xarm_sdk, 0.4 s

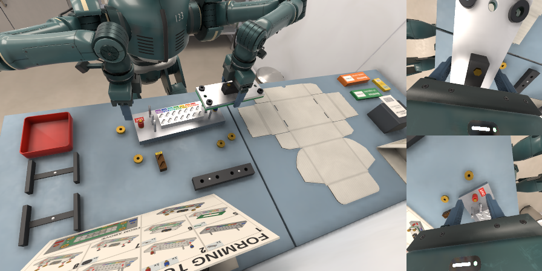R 360 -192 963, 0 2 -100, -94 33 1, 51. L 401 140 958, 0 1 -100, 100 -6 0, 88. Base. Camera 769 -237 1440, -43 36 -83, 45 88 16
right.set_servo_cartesian([359.6, -191.8, 962.9, 179.5, 1.0, -109.3])
right.set_gripper_position(396)
left.set_servo_cartesian([401.2, 140.3, 958.4, -179.8, -0.6, 86.5])
left.set_gripper_position(679)
base.move(0.0, 0.0, 0.0)

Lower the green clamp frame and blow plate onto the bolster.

right.set_servo_cartesian([350.3, -256.4, 962.9, 179.3, 0.8, -117.8])
right.set_gripper_position(390)
left.set_servo_cartesian([392.1, 57.3, 962.3, -179.9, -0.4, 86.4])
left.set_gripper_position(568)
